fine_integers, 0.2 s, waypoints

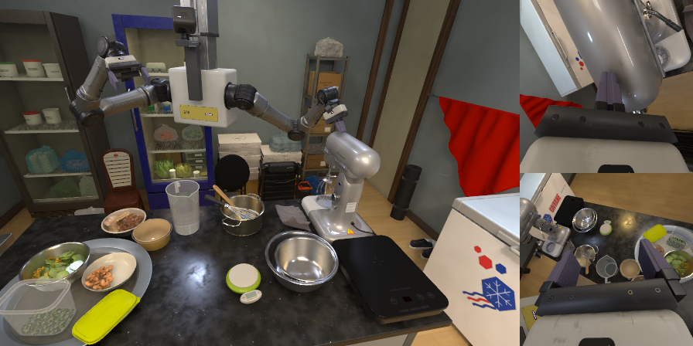R 480 -38 1439, 43 73 -53, 82 -56 -10, 94. L 87 712 1235, 37 50 -78, -26 -75 -60, 0. Base. Camera 1266 607 1569, -87 -20 -45, -24 97 4
48026,-3836,143929,-21220,-10492,-11003,9400,8697,71177,123463,-24594,4995,-3732,0,0,0,0

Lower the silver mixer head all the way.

47952,-3899,143894,-21234,-10495,-10990,9400,8482,71156,124221,-24713,4978,-3697,0,-11,-4,5
